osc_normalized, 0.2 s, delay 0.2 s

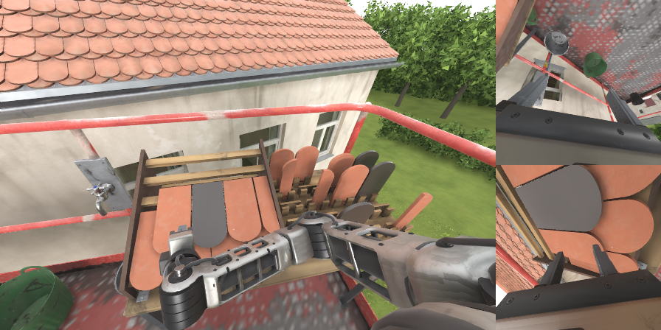R 399 50 161, 81 8 -58, -59 11 -80, 52. L 365 425 401, 29 25 -93, -36 93 13, 110. Base. Head -21 37. Camera 121 -30 592, 75 -28 -61, -35 -94 0

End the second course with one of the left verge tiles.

[0.063, -0.270, 0.101, 0.055, 0.171, 0.018, 0.05, 0.000, 0.000, 0.000, 0.000, 0.000, 0.000, -1.00, 0.000, 0.000, 0.000, 0.000, 0.000]
